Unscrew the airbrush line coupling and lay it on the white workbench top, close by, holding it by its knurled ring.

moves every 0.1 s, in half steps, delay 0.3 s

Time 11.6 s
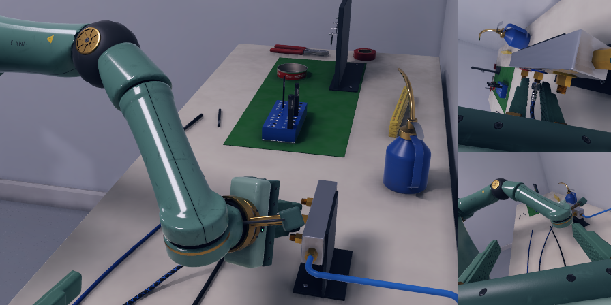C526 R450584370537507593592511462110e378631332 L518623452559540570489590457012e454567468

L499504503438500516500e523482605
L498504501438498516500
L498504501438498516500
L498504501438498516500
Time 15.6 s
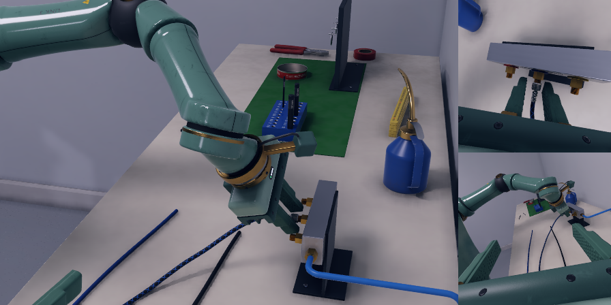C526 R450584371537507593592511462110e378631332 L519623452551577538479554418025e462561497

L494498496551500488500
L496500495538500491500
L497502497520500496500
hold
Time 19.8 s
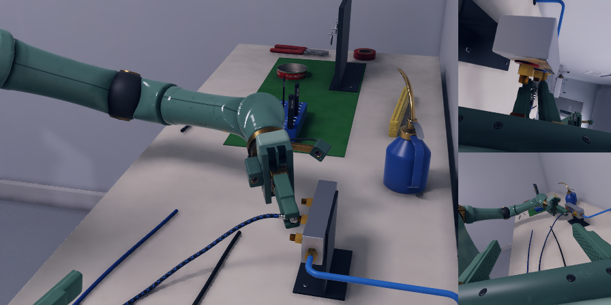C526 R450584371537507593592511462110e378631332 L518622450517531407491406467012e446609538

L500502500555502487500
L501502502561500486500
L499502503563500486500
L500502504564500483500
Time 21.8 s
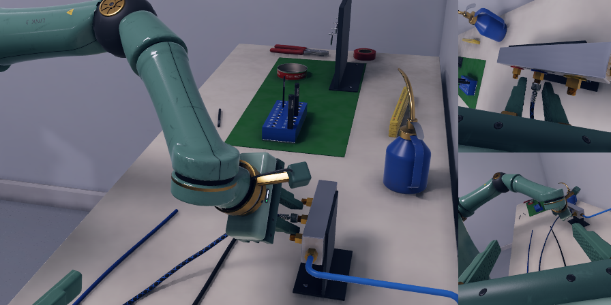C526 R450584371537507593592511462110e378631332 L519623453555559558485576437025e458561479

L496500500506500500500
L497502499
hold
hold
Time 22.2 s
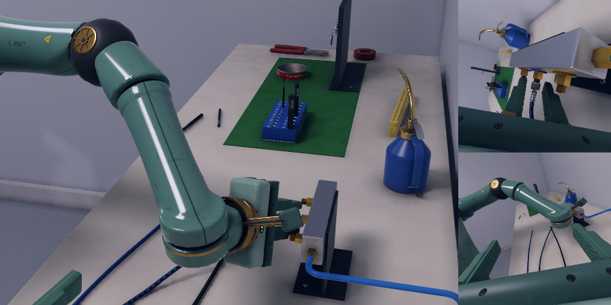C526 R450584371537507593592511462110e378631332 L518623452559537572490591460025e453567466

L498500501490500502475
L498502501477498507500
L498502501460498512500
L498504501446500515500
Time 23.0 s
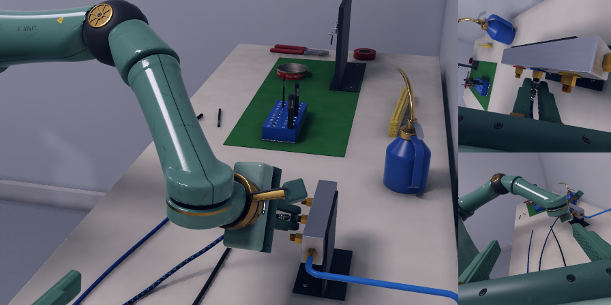C526 R450584371537507593592511462110e378631332 L518623452555559558484577438012e457561478

L497504499438498518500
L497504499438500518500
L496504500439498516500
L495504498439498516500
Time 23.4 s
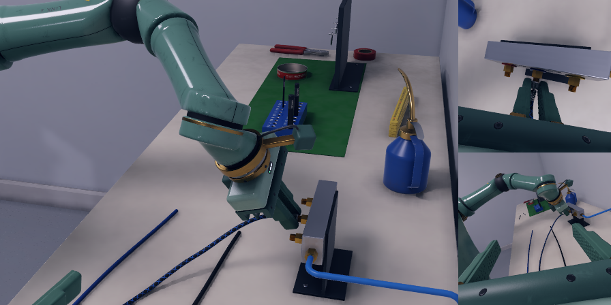C526 R450584371537507593592511462110e378631332 L518623451547585523477537410012e462561502

L495504498440500517500
L495502498438500518500
L495502498438498518500
L495502498440498517500
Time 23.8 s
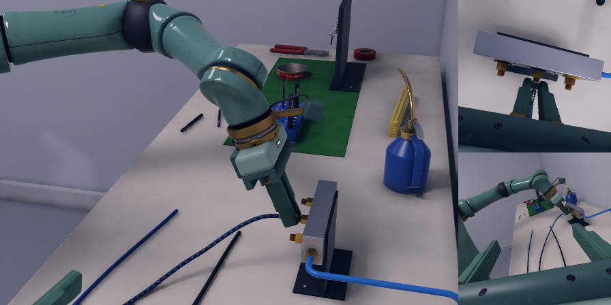C526 R450584371537507593592511462110e378631332 L518623451537591481475490404012e461572523

L493502499440500517500
L493500499440500517500
L492500497440498517500
L493500499442498517500
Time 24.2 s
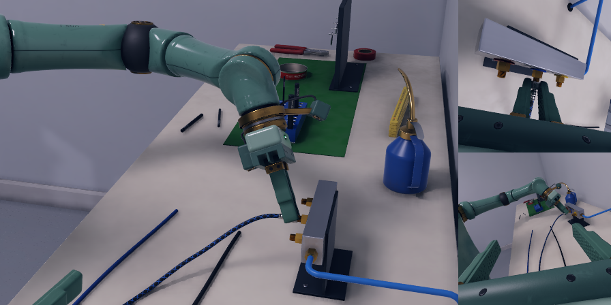C526 R450584371537507593592511462110e378631332 L518622451526576441479445419012e455586536

L493500499454500514500
L493500499468500511500
L494502500483500507500
L494502500
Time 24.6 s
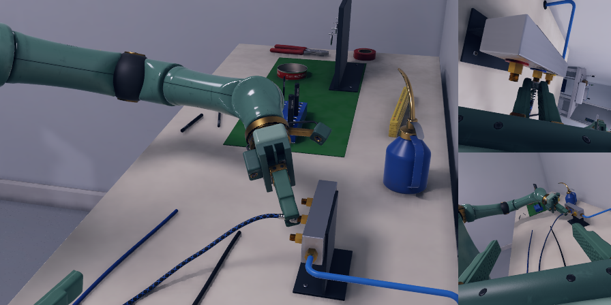C526 R450584371537507593592511462110e378631332 L518622450519545413487413453012e449602540

hold
hold
L496502501510502498513
L498504501524502495500
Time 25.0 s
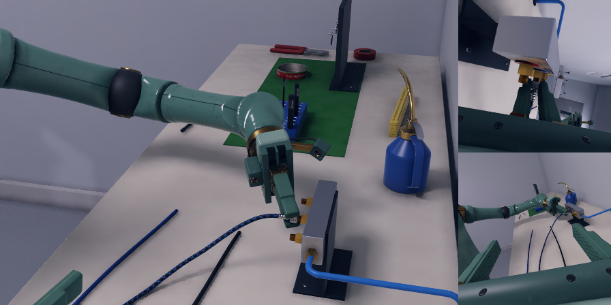C526 R450584371537507593592511462110e378631332 L518621450518531407491406467012e447608539

L500502500541502490500
L497502499555500487500
L498502501561500486500
L499502503563500486500
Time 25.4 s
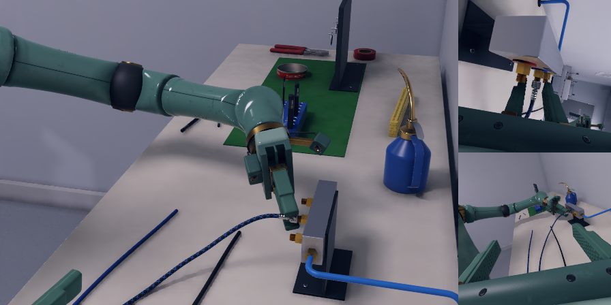C526 R450584371537507593592511462110e378631332 L518622451518542411489411456025e448605540

L501502504564500483500
L501500504564500483500
L499500503565500485500
L499500503565500485500
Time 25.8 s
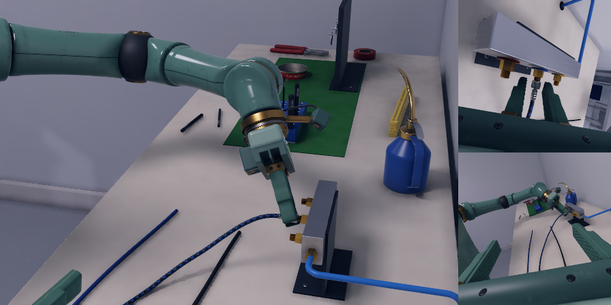C526 R450584371537507593592511462110e378631332 L518623450525574437480440422025e454590538

L500500504565500485500
L500500504563500486500
L499498503563500486500
L499498503565502485500
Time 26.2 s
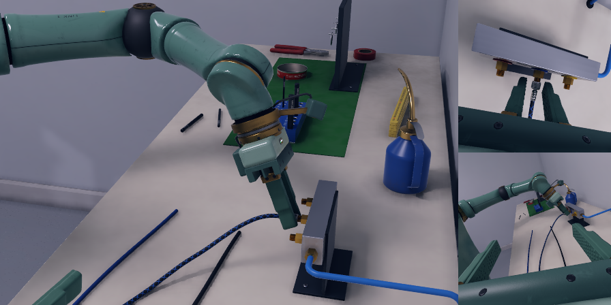C526 R450584371537507593592511462110e378631332 L518624451535591476476484404025e460575527

L499498503565502485500
L498498501565500485500
L496498501565500485500
L496498500563500486500
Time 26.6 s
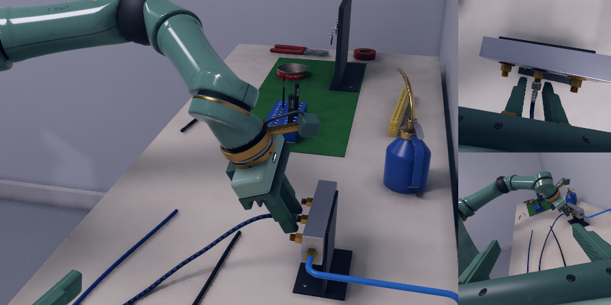C526 R450584371537507593592511462110e378631332 L518624452546587518477532408025e462563508

L497498499563500486500
L495498498563500486500
L495498498551500488500
L494498496536500492500
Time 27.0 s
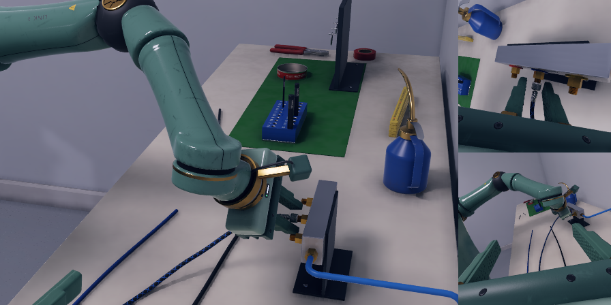C526 R450584371537507593592511462110e378631332 L518623452554568551482568428025e459560485

L495500498520500496500
hold
hold
hold
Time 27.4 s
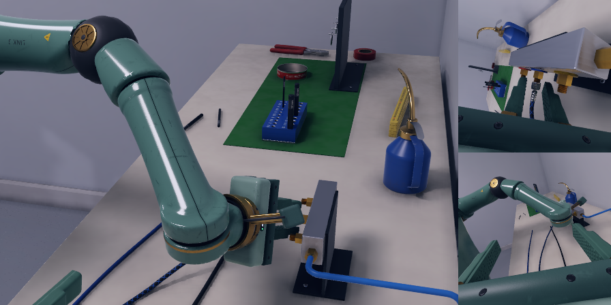C526 R450584371537507593592511462110e378631332 L518623452558540571490590458025e453566467

L499502498488500503475
L499502498474500506500
L499502503460502512500
L498506501446502515500
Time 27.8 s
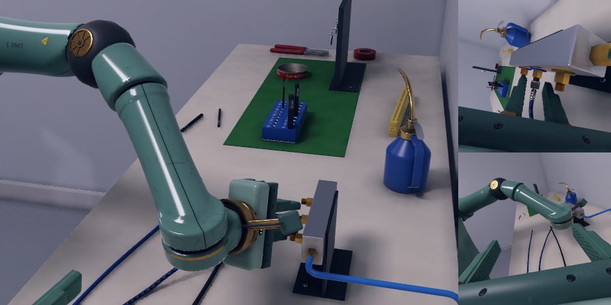C526 R450584371537507593592511462110e378631332 L518623452559538572490591460025e452567465

L498506501439500516500e532484608
L498506501438498516500
L496506501438498518500
L496506500438498518500
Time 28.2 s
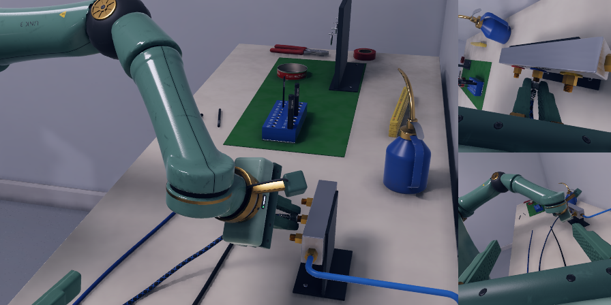C526 R449584371537507593592511462110e378631332 L518623452555563554483572433012e457560478

L496506500438498518500
L496506500438500518500
L496506500438500518500
L495504498438498518500
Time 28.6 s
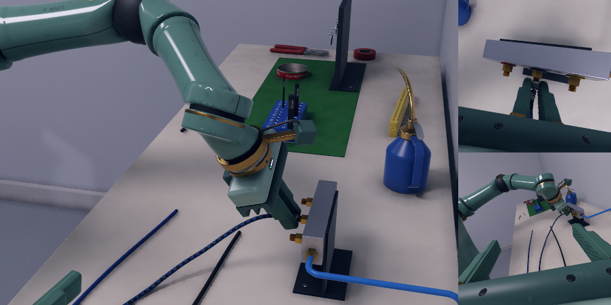C526 R450584371537507593592511462110e377631332 L518623451547585523477538410012e462562502

L493504499440498517500
L493504499440498517500
L493504499440500517500
L493502499438500518500
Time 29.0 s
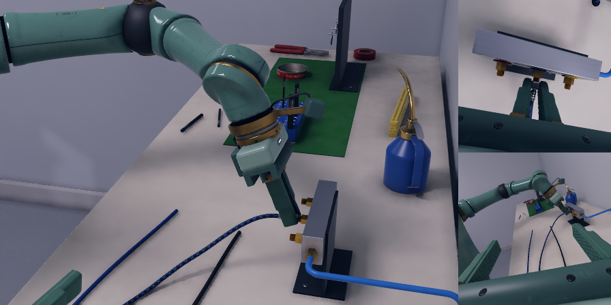C526 R450584371537507593592511462110e378631332 L518623451535590476475484404012e461572523

L492502497438498518500
L492502497440498517500
L492502497440500517500
L493500499442500517500
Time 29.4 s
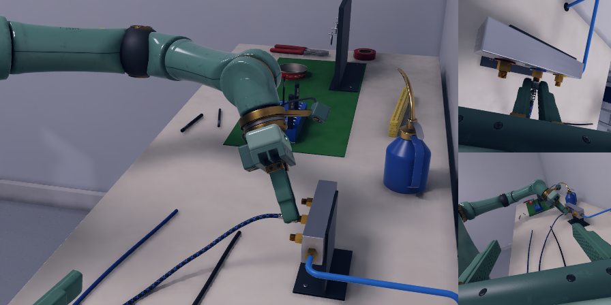C526 R450584371537507593592511462110e378631332 L518622451525573436479440423012e455587536

L493502499454500514500
L493502499468500511500
L494502500483500507500
hold
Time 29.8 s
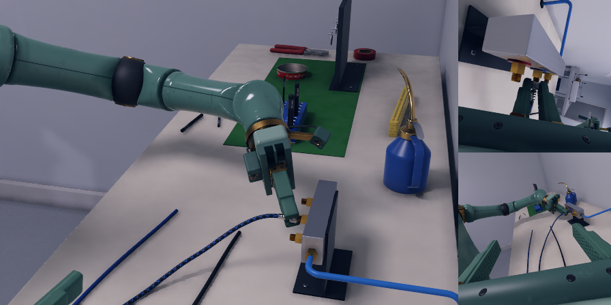C526 R450584371537507593592511462110e378631332 L518622450519541411488411457012e449603540

hold
L496504501511502500513
L498504501525502497500
L497504499542502492500
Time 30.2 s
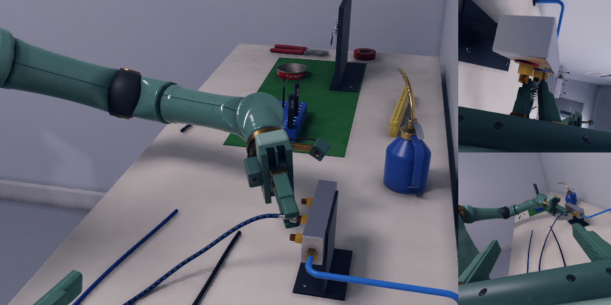C526 R450584371537507593592511462110e378631332 L518621450518531407491406467012e446608539

L497502499555502487500
L499502503561500484500
L500502504562500484500
L501502504565500485500
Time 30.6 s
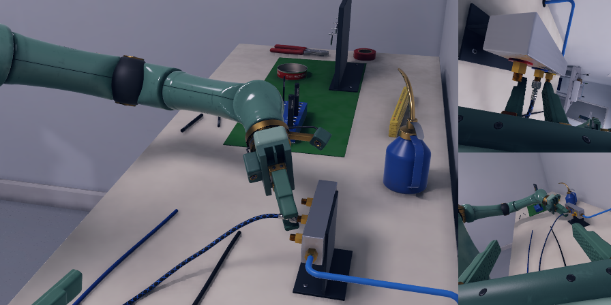C526 R450584371537507593592511462110e378631332 L518622450518546413488413452025e449602540

L501500502565500485500
L499500503564500483500
L500500504564500483500
L500500504565500485500
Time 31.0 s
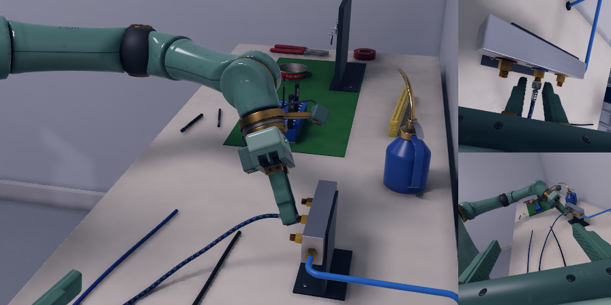C526 R450584371537507593592511462110e378631332 L518623451527580446479450416025e455586536

L499500503563500486500
L499500503565500485500
L499498503565500485500
L499498503565500485500
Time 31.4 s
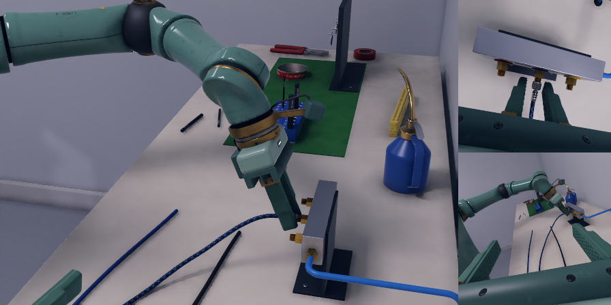C526 R450584371537507593592511462110e378631332 L518624451538592487476496403025e461572523

L496498501565500485500
L496498501563500486500
L496498500563500486500
L497498499565500485500
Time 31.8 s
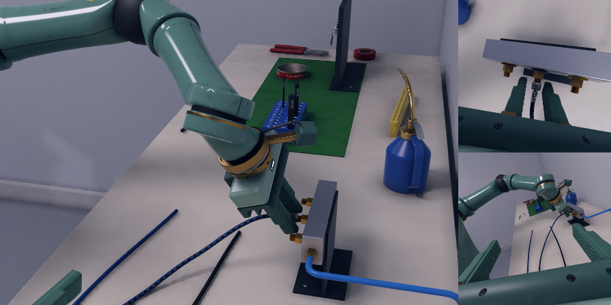C526 R450584371537507593592511462110e378631332 L518624452548583529478543412025e462562502

L497498497563502486500
L495498498549500489500
L495498498536500492500
L495502498520500496500
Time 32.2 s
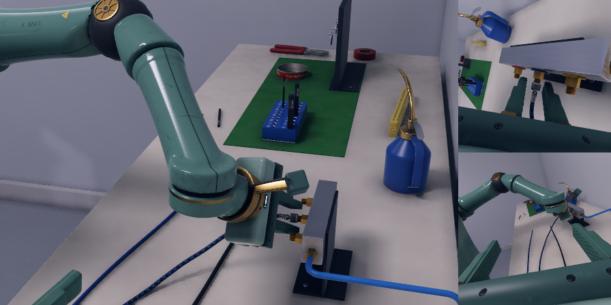C526 R450584371537507593592511462110e378631332 L518623453556555561486580441025e458561479

hold
hold
hold
L498500501489500504475
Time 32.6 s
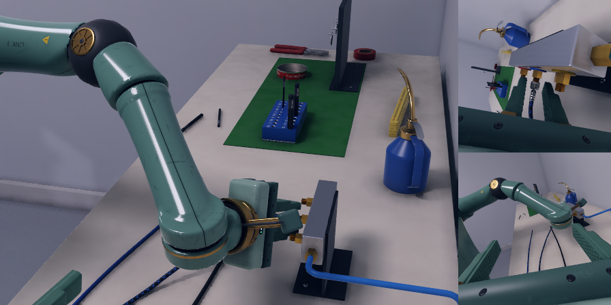C526 R450584371537507593592511462110e378631332 L518623452559537572490591461025e453567466

L498500501477500507500
L498502501459500510500
L498506501446500515500
L498506501438500516500
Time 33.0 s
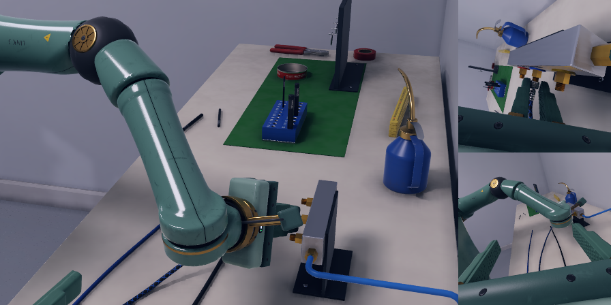C526 R450584371537507593592511462110e378631332 L518623452558542570489589456012e453566467

L498506501438500516500
L497506499438498518500
L497506499438498518500
L496506500438498516500
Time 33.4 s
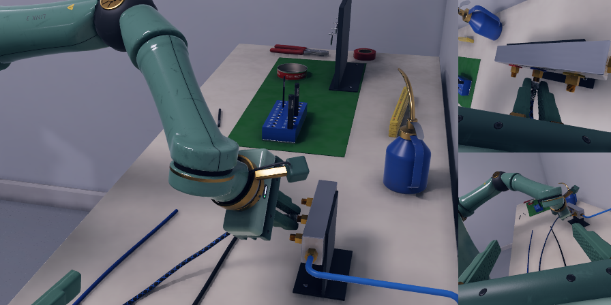C526 R449584371537507593592511462110e377631332 L518623452553571546481563425012e459559484

L496504500438500516500
L495504498438500518500
L495504498438498518500
L495504498438498518500
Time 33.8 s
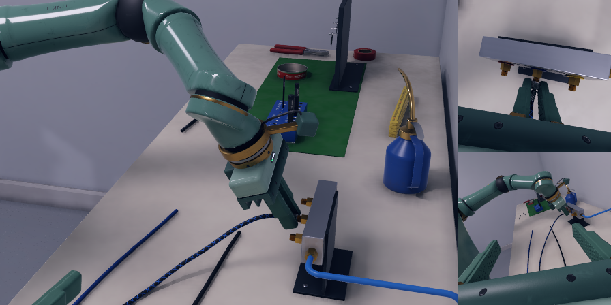C526 R450584371537507593592511462110e377631332 L518623451543590508476520405012e462563508

L495502498440498517500
L494502496440498517500
L492502497440500517500
L492502497438500518500
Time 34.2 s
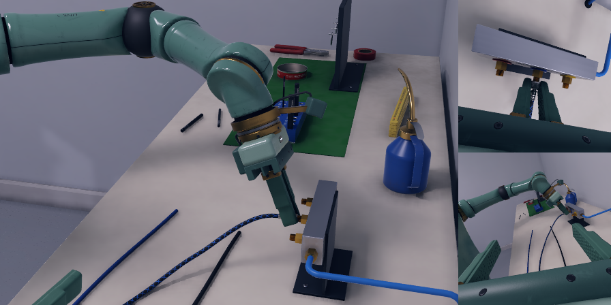C526 R450584371537507593592511462110e378631332 L518623451532588465476472407012e460575527

L492500497438498518500
L492500497440498517500
L493500499442500517500
L493500499452500515500
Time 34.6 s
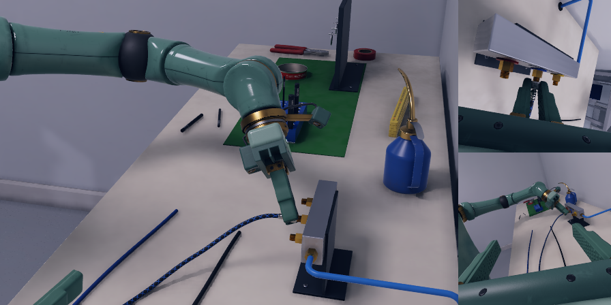C526 R450584371537507593592511462110e378631332 L518622450523566428481431430012e454589538

L497500499465500510500
L500500500481500506500
hold
hold
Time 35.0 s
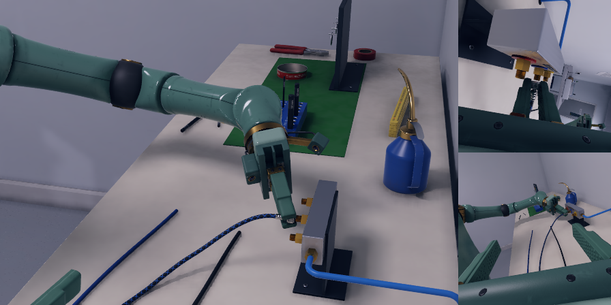C526 R449584371537507593592511462110e377631332 L517622450518539410490410459012e448604540

hold
L492500501
L486500503
L489500504502500499500
L493500503506500500500
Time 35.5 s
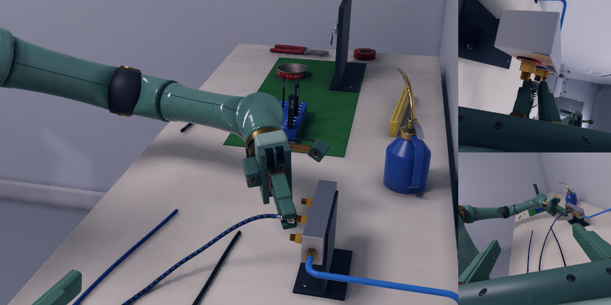C526 R450584371537507593592511462110e378631332 L517622450517532407492406467012e447607540

L491502504514498499500
L488504507522498500500
L483504511528500500500
L482506514534500499500
